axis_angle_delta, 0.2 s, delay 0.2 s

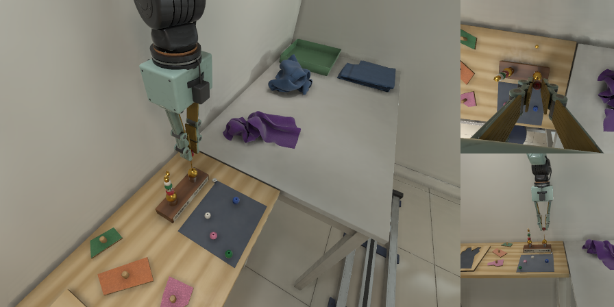R 850 -254 167, 0 0 -100, 0 -100 0, 19. Camera 571 47 585, 31 -60 -73, -86 -50 5

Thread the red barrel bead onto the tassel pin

position: 0.0 0.0 -3.9; rotation: -0.41 -0.91 -0.01 0.1; gripper: 0.0
